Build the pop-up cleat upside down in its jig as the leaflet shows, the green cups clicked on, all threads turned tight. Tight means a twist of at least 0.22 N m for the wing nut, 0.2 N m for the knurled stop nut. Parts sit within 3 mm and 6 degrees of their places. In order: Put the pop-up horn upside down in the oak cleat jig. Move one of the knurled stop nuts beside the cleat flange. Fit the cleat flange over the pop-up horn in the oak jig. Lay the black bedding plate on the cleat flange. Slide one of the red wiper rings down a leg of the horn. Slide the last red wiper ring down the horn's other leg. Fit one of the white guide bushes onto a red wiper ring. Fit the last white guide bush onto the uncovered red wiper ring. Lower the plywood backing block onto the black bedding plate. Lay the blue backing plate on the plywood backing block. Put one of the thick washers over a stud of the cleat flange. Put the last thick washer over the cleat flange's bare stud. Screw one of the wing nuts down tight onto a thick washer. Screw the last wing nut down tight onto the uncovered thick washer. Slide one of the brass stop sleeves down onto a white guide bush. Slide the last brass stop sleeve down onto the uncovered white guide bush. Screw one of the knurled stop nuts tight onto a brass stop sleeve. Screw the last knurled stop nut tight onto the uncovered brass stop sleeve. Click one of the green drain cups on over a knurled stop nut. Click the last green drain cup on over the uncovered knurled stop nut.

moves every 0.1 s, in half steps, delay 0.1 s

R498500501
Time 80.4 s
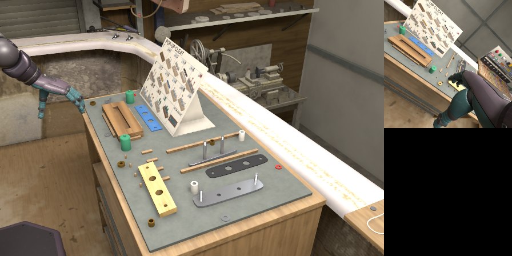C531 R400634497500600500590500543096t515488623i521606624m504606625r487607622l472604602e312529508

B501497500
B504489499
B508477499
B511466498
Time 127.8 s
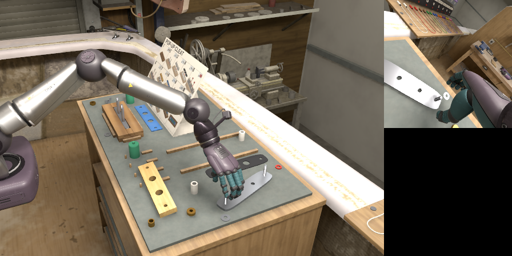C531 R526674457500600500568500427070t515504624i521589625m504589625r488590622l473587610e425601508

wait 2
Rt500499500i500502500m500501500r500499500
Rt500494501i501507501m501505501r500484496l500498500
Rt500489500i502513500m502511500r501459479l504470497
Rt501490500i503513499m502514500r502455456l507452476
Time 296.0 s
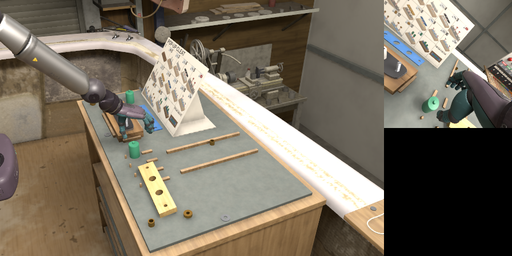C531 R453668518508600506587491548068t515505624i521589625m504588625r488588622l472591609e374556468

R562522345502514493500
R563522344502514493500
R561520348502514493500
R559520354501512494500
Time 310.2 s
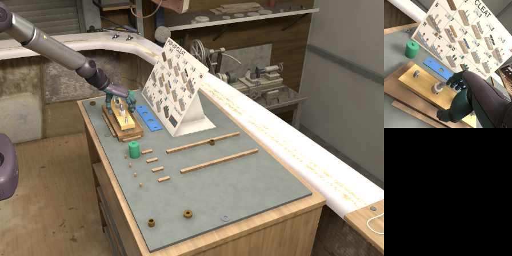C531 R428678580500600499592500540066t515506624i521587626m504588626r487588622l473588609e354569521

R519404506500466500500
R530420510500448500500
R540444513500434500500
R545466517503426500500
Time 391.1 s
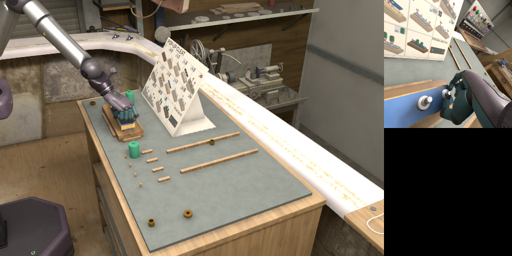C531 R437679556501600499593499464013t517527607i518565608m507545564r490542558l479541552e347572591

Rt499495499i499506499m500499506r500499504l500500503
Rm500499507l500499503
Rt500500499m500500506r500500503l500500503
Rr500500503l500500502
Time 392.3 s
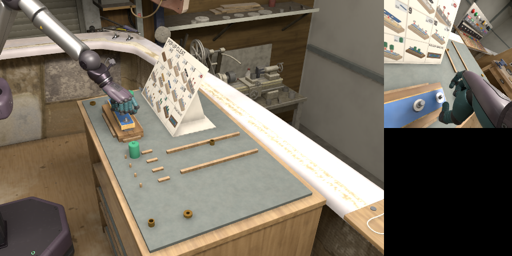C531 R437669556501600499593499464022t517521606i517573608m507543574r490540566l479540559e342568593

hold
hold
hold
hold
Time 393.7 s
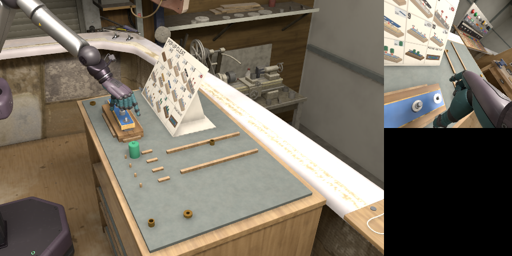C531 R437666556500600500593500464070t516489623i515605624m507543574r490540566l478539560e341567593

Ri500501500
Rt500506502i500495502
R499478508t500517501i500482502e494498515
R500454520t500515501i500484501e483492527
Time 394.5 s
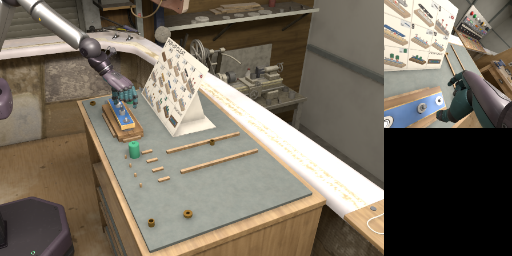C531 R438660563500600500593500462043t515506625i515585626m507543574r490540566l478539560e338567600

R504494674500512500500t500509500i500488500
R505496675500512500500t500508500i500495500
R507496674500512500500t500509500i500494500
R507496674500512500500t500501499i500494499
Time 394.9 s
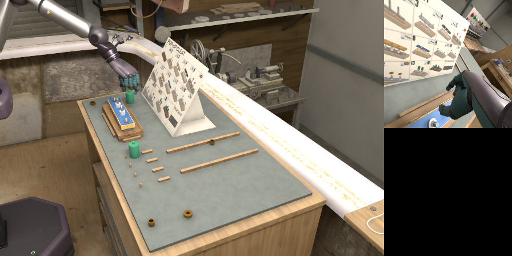C531 R439659590500600500590500456023t515519625i515571626m507543574r490540566l478539560e335571619

R507496674500512500500t500502500i500497500
R504498674500512500500t500503499i500497499
R504498674500512500500t500502500i500501500
R504498674500512500500t500502499i500497499e491574579
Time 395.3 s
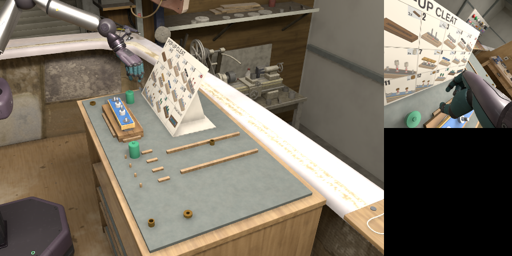C531 R441658617500600500587500451016t515524624i515567625m507543574r490540566l478539560e331579636

R506498672500512500500t500501500i500501500
R506498670500512500500t500503500i500498500
R503510642502510499500t500506499i501495499m500500497r500500497l501501498
R502524603t500506499i501494499l501501497
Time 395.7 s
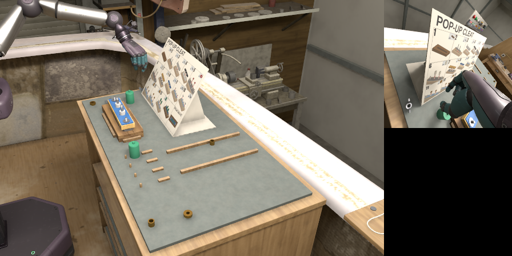C531 R442658645500600500583500445014t516526624i515566625m507543574r490540566l478539560e331590647

R500526560502504499500t499498501i499503501m500500501r500500501l500500501
Rr500500502l500500502
hold
R500500500t500499500
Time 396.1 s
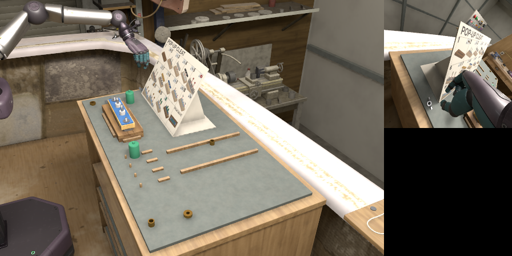C531 R443661658500600500582500442010t515529624i516565625m507543573r490540565l479539559e332598651

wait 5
R499498496
hold
hold
R498522494
R496546495
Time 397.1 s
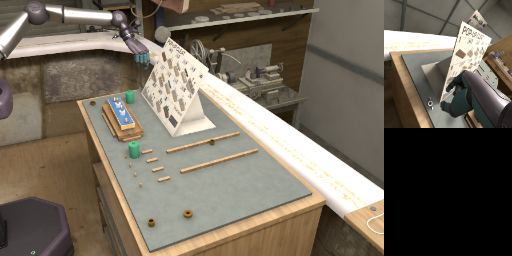C531 R443662659500600500582500442014t515527624i515567626m507543574r490540566l478539560e333598651

R495570496
R495580496
R494584495
R494586495
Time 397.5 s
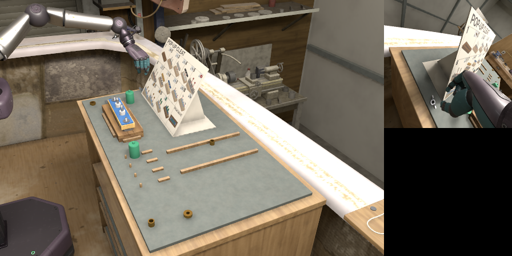C531 R443670659500600500582500442014t515527624i515567626m507543574r490540566l478539560e333601652

R494584495
R495578496
R498564497
R498550497
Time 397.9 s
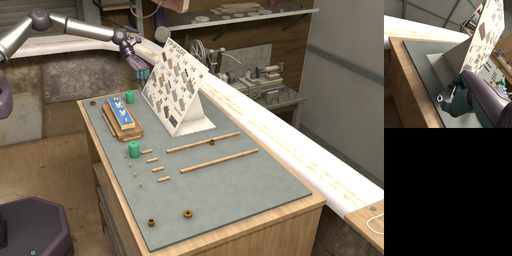C531 R442684659500600500582500442014t515527624i515567626m507543574r490540566l478539560e334607655

R499530498
Rm499501501
R500504497
hold
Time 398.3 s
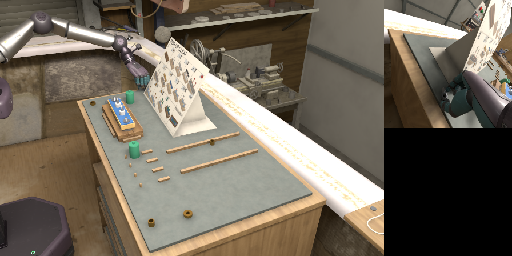C531 R442690659501600500582500442013t515527624i515567626m507543574r490540566l478539560e334610656

hold
hold
hold
Rt500505500i500494500
hold
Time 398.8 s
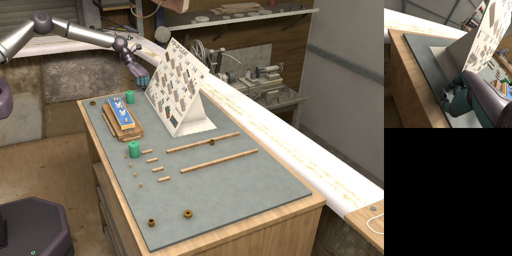C531 R442690658500600500582500442014t515527624i515567626m506544575r490540566l478539560e334610655

Rt500505500i501493500
Rt500505500i501493500
Rt500502500
Rt501504499i501494498m500500499
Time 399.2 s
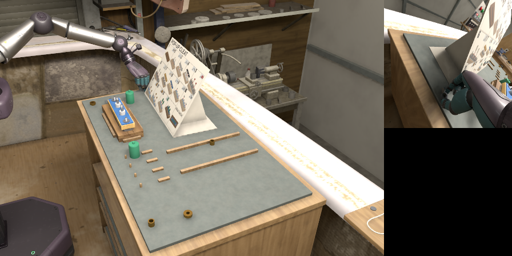C531 R442690658500600500582500442006t515531625i516561626m506544575r490540566l478539560e334610655

Rt501509497i501491496m500500497r500501498l500500498
Ri501493497r500500497l501500497
R499492498t501506498i501496498m500500497r500500497
R499478498m500500497r500500497l501500498
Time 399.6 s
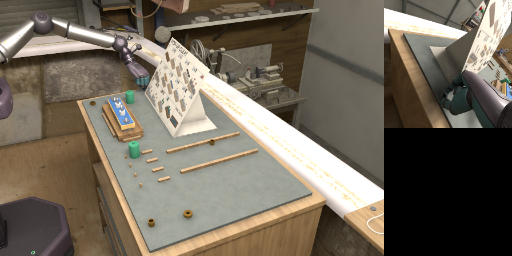C531 R442690658500600500582500442005t515532624i516559625m506544573r490541564l479539558e334610655

R499452496m500500497r500500497l500500498
R499422496500502500500i500495499m500500497r500501498e492472493
R493408483500514500500
R485406464500534500500t500505499m500500498r500501499l500501499
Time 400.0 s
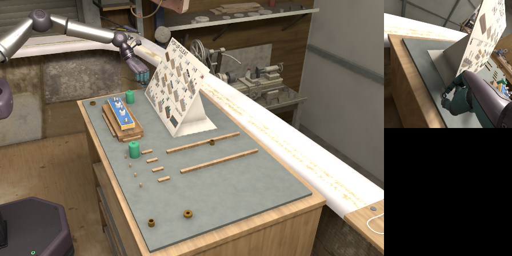C531 R442685658501600500582500442005t515532624i516560625m506544569r490540561l479540555e334607655

R477424442498556501500
R472446426500572500500
R469468421500580500500t501506498i501494498
R467478415500584500500t501507498i501493498m500500498r500501499l500500499
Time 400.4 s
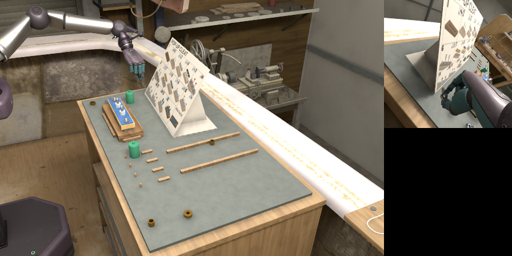C531 R438672650500600500561500421005t515532624i516560626m506545567r490541560l478540554e333604654

R467482415498584501500t501509498i501492498m500500497r500501498l500501498
R467482415498584501500t501510497i501491497r500501497
R467484418501584502500t502511497i502490496m500500498l500501498
R468484419501586502500i502489496m500500498
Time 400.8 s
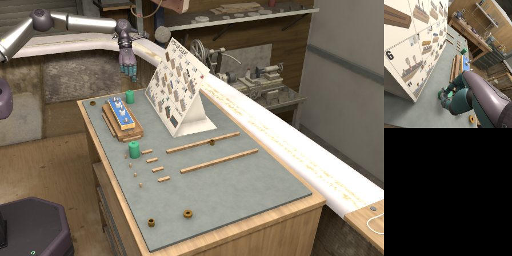C531 R434669639501600500526500403004t515532624i516559626m506545565r490542558l478541553e336606652

R470484423500586500500
R471482427498584501500t501511497r499501499
R473482433498584501500
R474482437501584502500
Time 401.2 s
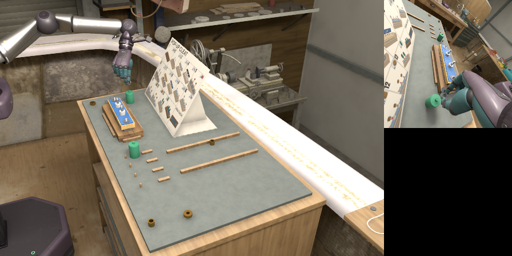C531 R429666626501600500474500403004t515532624i516559625m506545563r490543556l478542551e344607647

R478484444501580502500e555514450
R482486451501574502500
R483488457501566502500t501510497i501491497e544496445
R485490466500554500500t501507498i500494498e538472440
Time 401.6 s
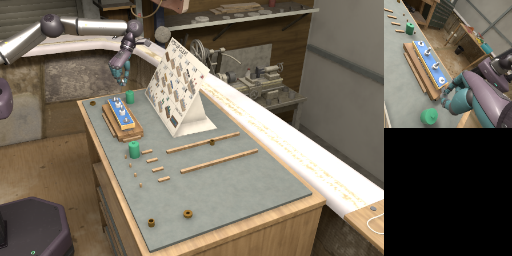C531 R425664618500600500440500420004t515533624i516559625m506545563r489543556l478542551e352609640

R489490476500540500500t501504499i500496499m500500501r500499501e530458436
R493492483500530500500m500500502r500499502l501499501e526456434
R493494488500524500500m500499503l501499502e523458431
R493498488501522502500r500499502e527458418
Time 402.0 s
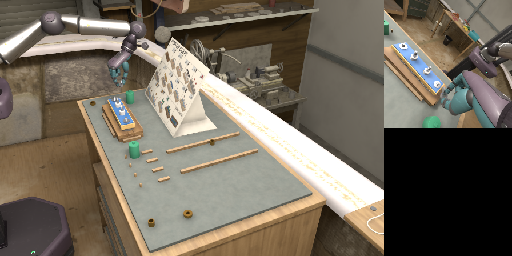C531 R424663614500600500420500440005t515532624i516560626m506545564r490542557l478541552e356603631

R494494489500520500500e529458404
R496490491502518499500e524466415
R498488494500514497500e516480441
R496488495502516496500e509486461
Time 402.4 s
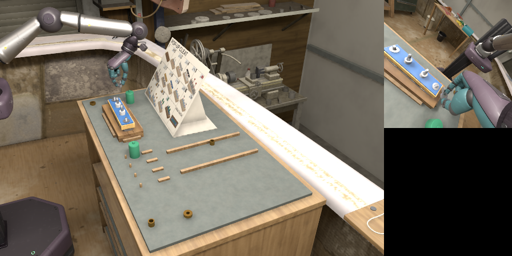C531 R423663612499600499415499448004t515532624i516560626m506544566r490541559l478541553e360596617

hold
R495496496502508499500
hold
R497500500500502500500
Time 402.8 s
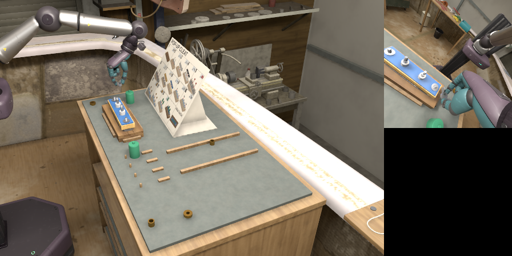C531 R423661612501600500411501454004t515532624i516560626m506544566r490541559l478541553e360594612

hold
R499498498
hold
hold
hold
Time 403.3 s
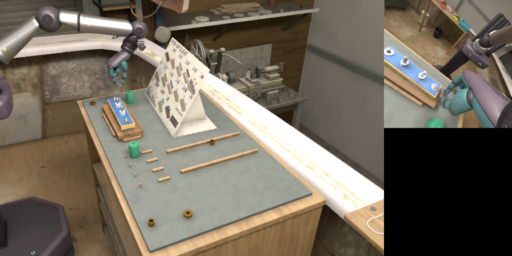C531 R423661612501600500411501455004t515532624i516560626m506544566r490541559l478541553e361594612

hold
R497500500
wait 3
R497486500500490500500
R496476498500476500500
R496474498500454500500
R496482495500434500500
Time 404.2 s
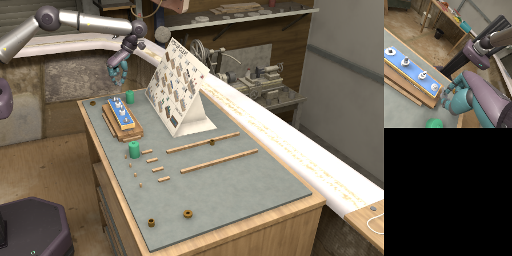C531 R423661612501600500412501453004t515532624i516560626m506544566r490541559l478541553e360593613

R496492495500420500500
R495496494500414500500t500505499m500500501
R495498494500412500500t500506498i501493498m500501500
R495498494500412500500t500508498i501492498m500501499r500501499
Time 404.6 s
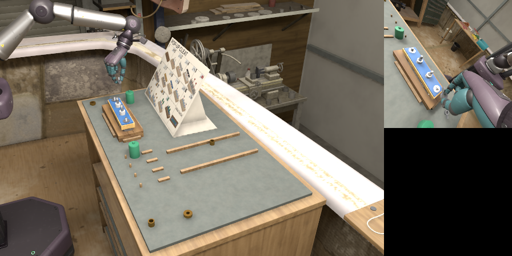C531 R422658612501600501437501422004t515532624i516560626m506544566r490541559l478541553e353586616

R496500495499412498500i502491497m500501498r500501498l500501499e444438494
R496500495499412498500t501509498i502490497l500501498
R498500494499412498500t502511497i502489496m500500498r500501498
R496500495500412500500
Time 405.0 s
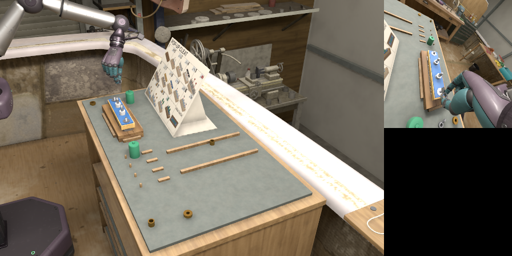C531 R422658611501600501480501402004t515532624i516559625m506545564r490542557l478542552e344576616

R496500495500412500500
R496500495500412500500i501490497
R495500494499412498500
R495500494499412498500
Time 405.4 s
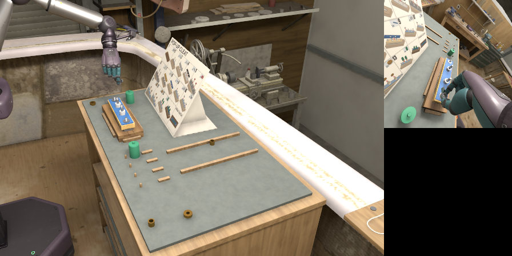C531 R422659610500600501528501404004t515533624i516559625m506545563r490543556l478542551e335567612

R495500494499412498500
R496500495502412499500
R497500492502412499500
R495500494502412499500
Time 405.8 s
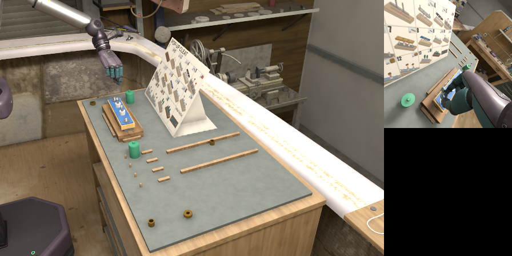C531 R422659609500600500569501428004t515533624i516559625m506545563r490543556l478542551e328561605

R495500494500412497500
R496500495500412497500
R498500494500412500500
R498500494500412500500e507500392
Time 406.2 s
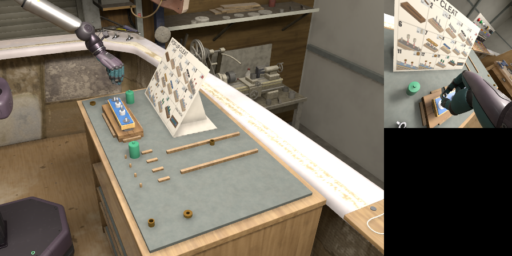C531 R421660609499600501595501468004t515533624i516559625m506545563r490543556l478542551e323557596

R497500492502414499500
R497500492502414499500e521518367
R497498492502414499500e529532354
R498498494502414499500
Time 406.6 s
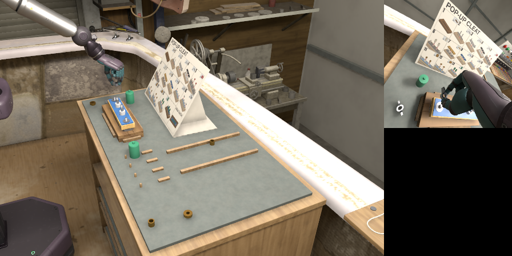C531 R421660608499600500599501515004t515533624i516559625m506545563r490543556l478542551e325558579

R498496494503412498500
R498496494503412498500
R498494494504410499500
R498496494503410500500
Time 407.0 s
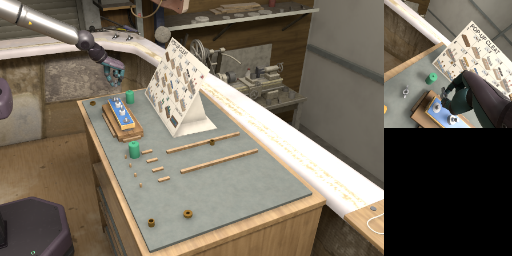C531 R420661608499600500582501558004t515533624i516559625m506545563r490543556l478542551e330566556

R498498494503410500500
R497500492502412499500
R495500494502412499500
R495500494502412499500
